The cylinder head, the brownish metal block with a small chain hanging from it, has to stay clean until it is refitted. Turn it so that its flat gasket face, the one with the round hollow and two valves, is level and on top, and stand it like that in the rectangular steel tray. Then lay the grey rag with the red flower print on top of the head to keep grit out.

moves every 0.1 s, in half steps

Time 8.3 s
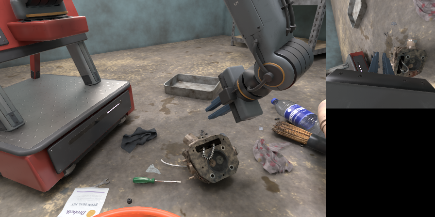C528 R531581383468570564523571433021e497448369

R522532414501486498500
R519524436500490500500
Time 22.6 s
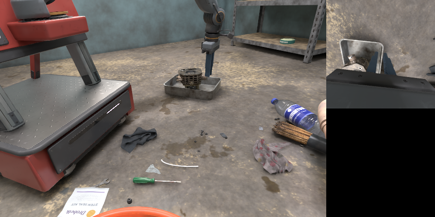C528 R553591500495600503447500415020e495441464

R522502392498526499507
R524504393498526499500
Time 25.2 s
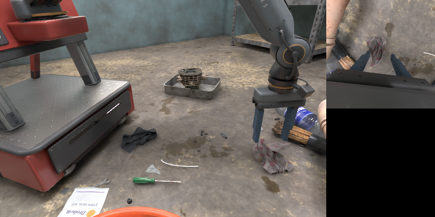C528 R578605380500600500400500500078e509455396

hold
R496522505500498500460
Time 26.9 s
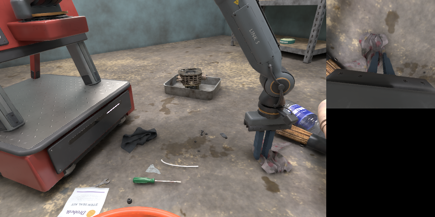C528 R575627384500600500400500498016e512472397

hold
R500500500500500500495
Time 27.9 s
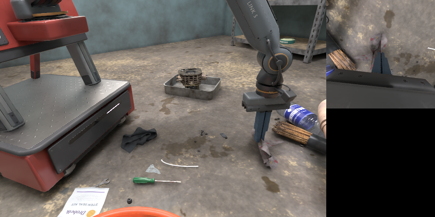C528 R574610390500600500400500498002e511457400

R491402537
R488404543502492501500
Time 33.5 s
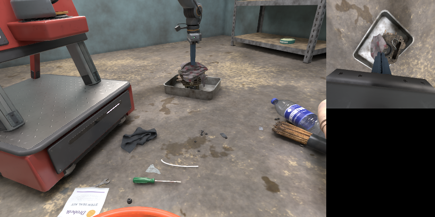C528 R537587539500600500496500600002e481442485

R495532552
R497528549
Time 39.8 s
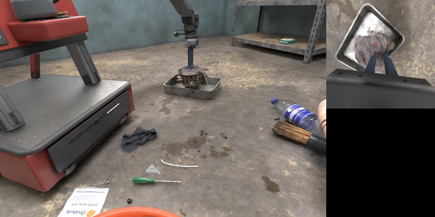C528 R535595555500600500496500600026e480459494

R502460501500500500503
R500452500
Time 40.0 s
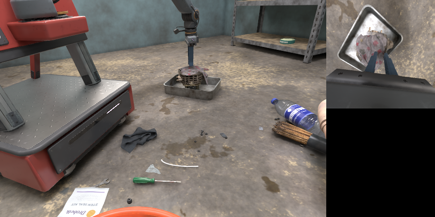C528 R536590555500600500496500600026e479456493

R498442499500500500528
R498428499
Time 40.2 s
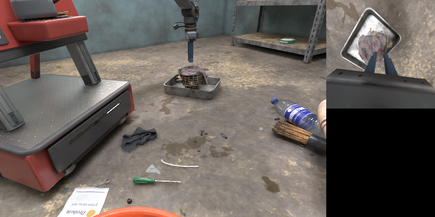C528 R536584555500600501496499600027e478451492

R500418500499500502540
R500418500499500502540
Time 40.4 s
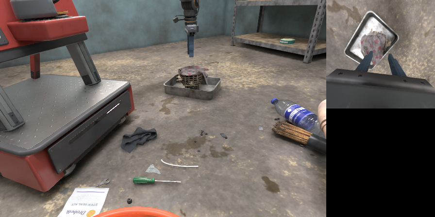C528 R536575555500600500496500600069e477445491

R501430498500500500532
R501448498
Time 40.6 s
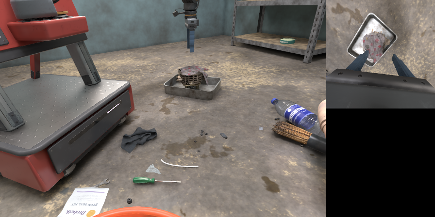C528 R536568554500600501496499600090e476440489

R500470500
R500486500
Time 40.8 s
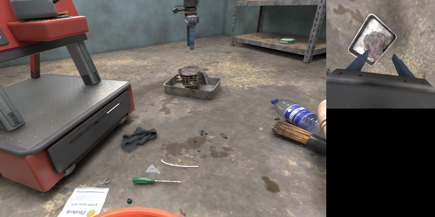C528 R536565555500600501496499600090e475438488

hold
R500500500
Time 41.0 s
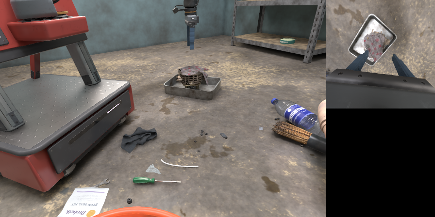C528 R536565554500600501496499600090e475438488

hold
hold
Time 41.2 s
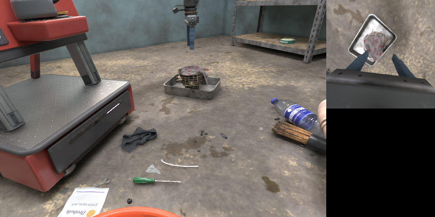C528 R536565554500600501496499600090e475438488

hold
hold
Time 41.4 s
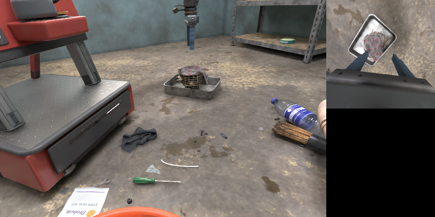C528 R536565554500600501496499600090e475438488

hold
hold
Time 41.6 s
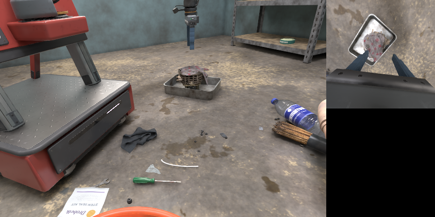C528 R536565554500600501496499600090e475438488

done
